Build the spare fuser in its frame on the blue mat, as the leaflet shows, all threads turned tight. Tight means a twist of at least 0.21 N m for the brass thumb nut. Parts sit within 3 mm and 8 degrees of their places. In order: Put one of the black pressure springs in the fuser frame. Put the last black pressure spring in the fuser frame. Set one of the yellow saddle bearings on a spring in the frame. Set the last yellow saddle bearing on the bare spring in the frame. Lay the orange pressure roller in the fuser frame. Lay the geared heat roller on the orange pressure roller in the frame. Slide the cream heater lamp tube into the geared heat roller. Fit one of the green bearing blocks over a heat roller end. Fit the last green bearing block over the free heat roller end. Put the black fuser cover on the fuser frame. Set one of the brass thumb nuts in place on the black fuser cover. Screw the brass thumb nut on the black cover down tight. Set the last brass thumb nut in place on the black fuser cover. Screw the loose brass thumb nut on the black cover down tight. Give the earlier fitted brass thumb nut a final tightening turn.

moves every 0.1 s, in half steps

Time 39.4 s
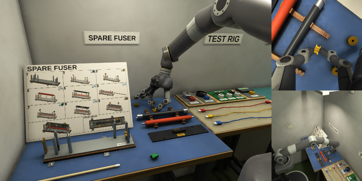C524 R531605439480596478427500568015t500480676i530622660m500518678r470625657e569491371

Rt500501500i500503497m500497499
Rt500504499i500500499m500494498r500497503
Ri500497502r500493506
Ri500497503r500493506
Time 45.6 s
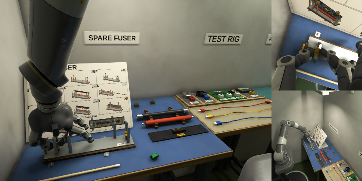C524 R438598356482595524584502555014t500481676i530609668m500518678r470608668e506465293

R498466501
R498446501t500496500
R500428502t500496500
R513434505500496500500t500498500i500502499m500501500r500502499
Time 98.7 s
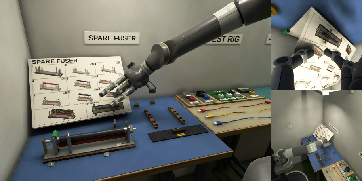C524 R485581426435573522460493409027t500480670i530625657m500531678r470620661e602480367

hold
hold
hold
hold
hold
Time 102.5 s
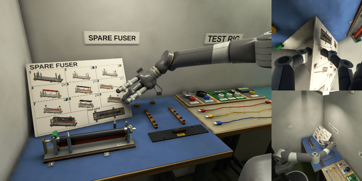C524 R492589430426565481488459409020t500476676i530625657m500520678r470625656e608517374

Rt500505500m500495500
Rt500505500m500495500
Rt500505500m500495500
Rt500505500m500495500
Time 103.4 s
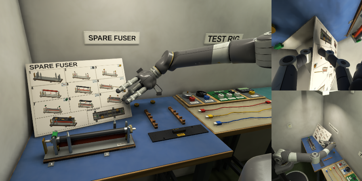C524 R492589430426565481488459409005t500484676i530624657m500512678r470624657e608517374

Rt500504498i500493506m500490497r500493506
R506500501t500505498i500492506r500492506
R517500506i500492506m500492497r500492506
R527500509i500492506r500492506
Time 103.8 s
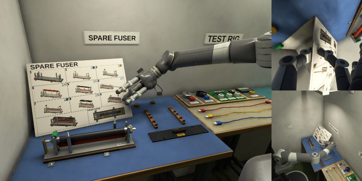C524 R493589430426564481488459409004t500484676i530615665m500511678r470615665e608517373

R532500510i500492505r500492505
R532500510i500492505r500492505
R531500510i500493504r500492505
R529500507i500493504r500493504
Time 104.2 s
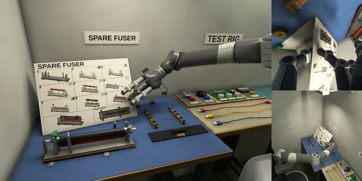C524 R500589432426564481488459409003t500485676i530605671m500511678r470605671e612517373

R531500508
R521500499
R506500483
R495500470
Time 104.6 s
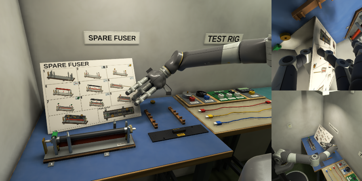C524 R504589432426564481488459409002t500485676i530601673m500510678r470601673e616516372

R491500463
R485500459
R486500457
R486500457m500495499
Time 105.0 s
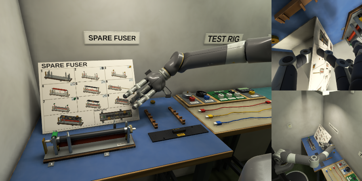C524 R502589424426565481488460409001t500485676i530601674m500509677r470601674e620514370

R487500460
R487500460
R487500460
R489500462
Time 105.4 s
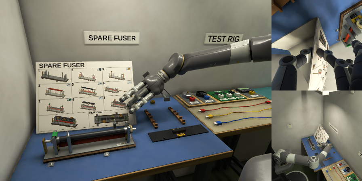C524 R499589414426565481488459409001t500485676i530601674m500509678r470601674e623512369

R490500467
R493500478
R497500489
hold
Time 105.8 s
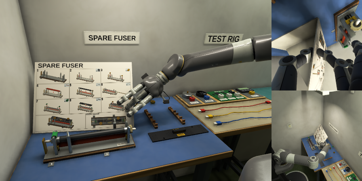C524 R497589409426565481488460409000t500485676i530601674m500509678r470601674e624510368

hold
Rt500505498m500497499
Rt500502499m500498499
Rt500499500m500500499
Rt500498500m500501500
Rt500497500m500503500
Rt500496500m500504500
Rt500492500i500508496m500511500r500508496
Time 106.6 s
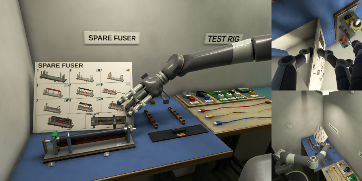C524 R497589409426565481488459409006t500482676i530601674m500512677r470601674e624510368

Ri500515490m500511501r500515491
Ri500516489r500516489
Rt500498500i500514490r500513490
Ri500510492r500510492
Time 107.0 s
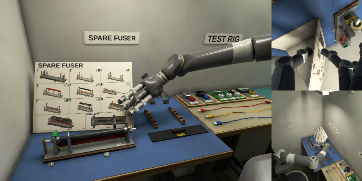C524 R497589409426565481488459409023t500476676i530618662m500522678r470617663e624510368

R512498503i500506495r500507494
R528498505i500502498
R542496506r500502498e530506487
R552496507i500505496
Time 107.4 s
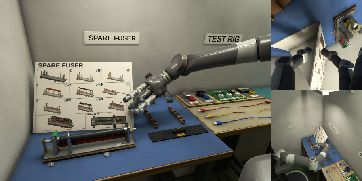C524 R503588410426565481488460409024t500475676i530621660m500522678r470624657e628511366

R559496511500502498500
R564496516501502496500i500503497
R566496533502508492500r500501500
R568498556506518485500
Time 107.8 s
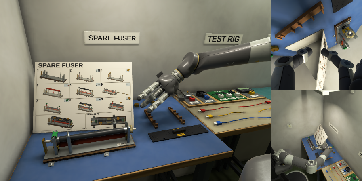C524 R517587415427567484483461409024t500475676i530624657m500522678r470625657e635508362

R571498571509524480500
R568498575510526478500
R556500582510528476500
R535502591513528474500
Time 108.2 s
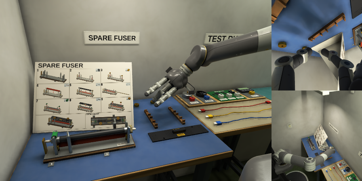C524 R532588432438578503460472413024t500475676i530625657m500522678r470625657e634496361

R505506594513528472500
R475508593511526472500
R453508587511524474500
R443508581510524476500
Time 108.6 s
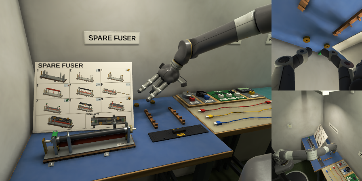C524 R529590453457588520440488421024t500475676i530625657m500522678r470625657e613488367

R435506562509520480500
R428504540508512484500
R427506519505506489500
R434504502e443512506
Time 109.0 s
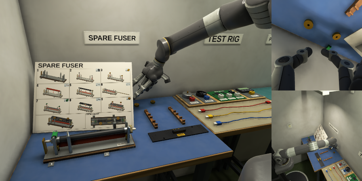C524 R515591463470591527432499427024t500475676i530625657m500522678r470625657e590488371

R438504493
R440502491502502500500
R445502490
R456502493
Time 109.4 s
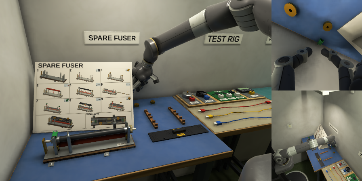C524 R502592461471591528431500428024t500475676i530625657m500522678r470625657e581490372

R474502496
hold
hold
R500502500
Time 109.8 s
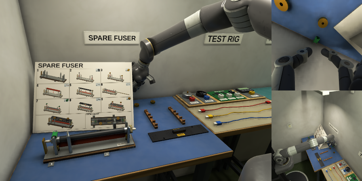C524 R499592461471591528431500428024t500475676i530625657m500522678r470625657e578490372

R498514501498502500500
R495530503494504499500
R493544504494506499500
R493550504496506499500t500505500m500495500
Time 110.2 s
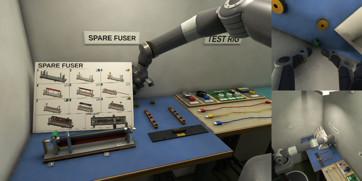C524 R498598461472592526429498430024t500475676i530625657m500522678r470625657e575496373

R497544503m500494500
R498532500t500505500m500494500
R500518500500500500500t500505500m500494500
R500508500t500502500
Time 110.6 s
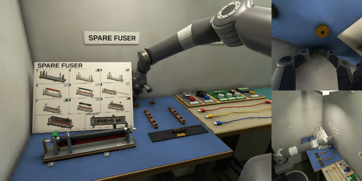C524 R497605462473593526428498431013t500480676i530625657m500517679r470625657e573501374

Rt500502499i500498502m500495498r500498501
Rt500503498i500493506m500493496r500495504
Rt500505498i500493506m500492496r500493506
Ri500492506m500493498r500492506
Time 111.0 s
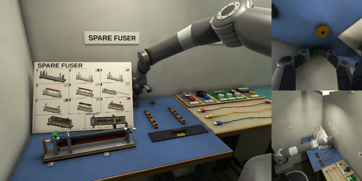C524 R497606462473593526428498431011t500481676i530620661m500515678r470620660e573501374

R500498500i500492506r500492506
R502482499i500492506r500492506
R509464498i500492505m500494498r500493505
R533454498t500504499i500496502
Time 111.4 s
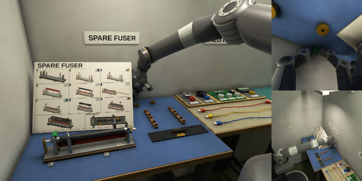C524 R498602462473593526428498431011t500481676i530610668m500515679r470611668e574498373

R556456498r500498501
R580460501i500502499
R596466497r500501499e581462491
R599468482498502500500
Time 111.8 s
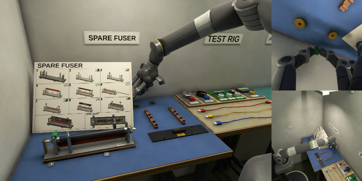C524 R514593461473593526428498431011t500481676i530610668m500515679r470609669e588488371

R593466459498504500500
R576466428500506500500i500499501
R561470404500508500500t500505499i500498501m500493497r500499501
R548472390498510500500i500497502r500498502
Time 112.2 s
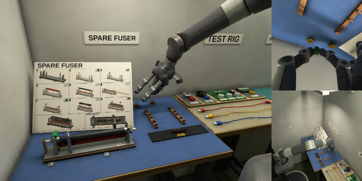C524 R532586446474592528425498434011t500481676i530609669m500515678r470609668e603470362

R534474387498512500500r500497502
R513478382498512500500i500498501
R493480381498512500500
R471482384498514500500
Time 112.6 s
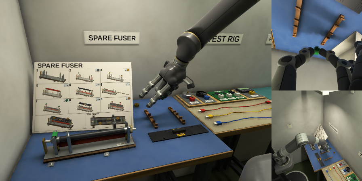C524 R536580421476592530419498442011t500481676i530606670m500516678r470606671e601449346

R454486386496516499500
R447488392497514497500
R447488400499514498500e423456437
R441492407500514500500e440470450
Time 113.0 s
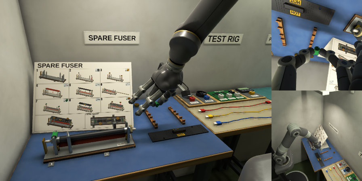C524 R525577397480593532413498452011t500481676i530606670m500516678r470606671e582436331

R435496414498512500500
R428500426498508500500
R420504439498506500500
R420508449498506500500
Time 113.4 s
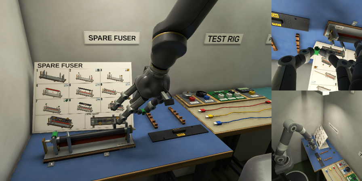C524 R510577380483593533409498458011t500481676i530606670m500516678r470606671e570433324

R425510461500504500500
R447518474500502500500
R473526485
R491520496i500499500m500493498r500499500
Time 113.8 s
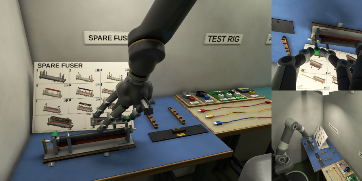C524 R498581374484593534408499460011t500481676i530606670m500516678r470606670e560436325

R498508500t500504498i500501499m500494498r500501499
Ri500503499r500503498
Ri500504498
Rt500503499r500503498
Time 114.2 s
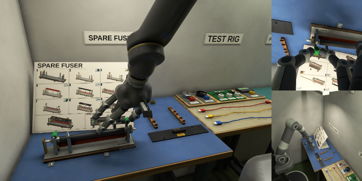C524 R497582374484593534408498460011t500482676i530609669m500516678r470608669e559437325

hold
R502504500498498501500
R502512500
R502518500
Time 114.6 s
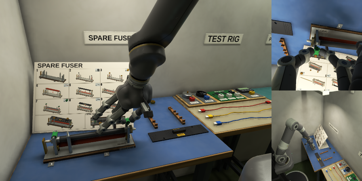C524 R498583374483593532409497459011t500481676i530609669m500516678r470610668e559437326

R498520500
R500518500
R500512500
hold
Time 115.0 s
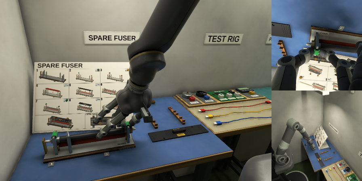C524 R498587374483593532409497459011t500481676i530609669m500516678r470610668e556439327

hold
hold
hold
hold
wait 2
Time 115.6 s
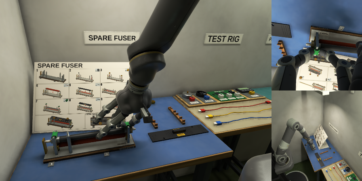C524 R497587374483593532409497459011t500481676i530609669m500516678r470610668e556439327

hold
hold
R498498500t500502499m500497499
Rt500501500m500500501
R500496500t500499500m500502500
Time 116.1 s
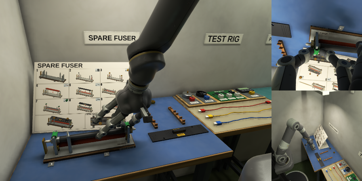C524 R497587374483593532409497459013t500480676i530609669m500517679r470610668e556439327

R500494500t500497500m500503500
R504486501500502500500t500496500m500504499
R509474504499508498500t500496500i500504497m500505500r500504497
R525472508495522497500t500498500i500509493r500509494
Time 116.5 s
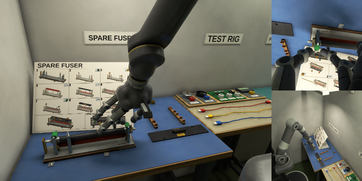C524 R499583374485593532407498464021t500477676i530611667m500521679r470612666e559437326

R540474514492536498500i500511492m500502500r500510493
R556474522488552497500i500510493r500508494
R569474528486564497500i500507495r500507495e537494509
R573476529484568498500r500505496e537496509
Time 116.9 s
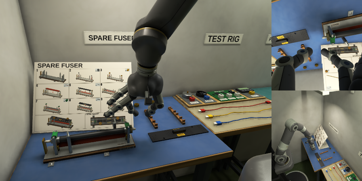C524 R510578378498596529400498499022t500476676i530623658m500522679r470622659e566435326

R570480526485564500500i500501499e532496506
R555488520487550501500
R539498516491536502500i500502498
R524514510496520501500
